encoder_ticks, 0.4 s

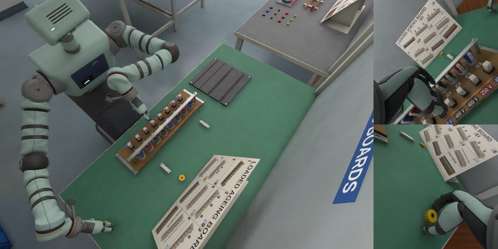R joints 62 56 -11 55 98 -86 -11, 685 -430 14, 0 0 -100, 87 50 0, 41, tips 12 13 105, 20 66 105, 5 66 105. L joints 101 37 -60 113 104 -131 137, 514 -4 137, 0 0 -100, -100 -1 0, 19, tips 14 -18 90, 14 -61 91, 5 -37 62. Torso joints 120. Base. Camera 942 -172 832, -32 33 -89, 76 64 -3
2753,2685,1924,2676,3167,1070,1920,41,12,13,105,20,66,105,5,66,105,3202,2474,1365,3337,3233,554,3609,19,14,-18,90,14,-61,91,5,-37,62,120,0,0,2048

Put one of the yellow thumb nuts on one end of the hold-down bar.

2754,2684,1924,2673,3167,1071,1918,31,12,18,105,20,61,105,5,61,105,3201,2474,1365,3337,3233,554,3608,19,14,-17,90,14,-61,92,5,-37,62,120,0,0,2048
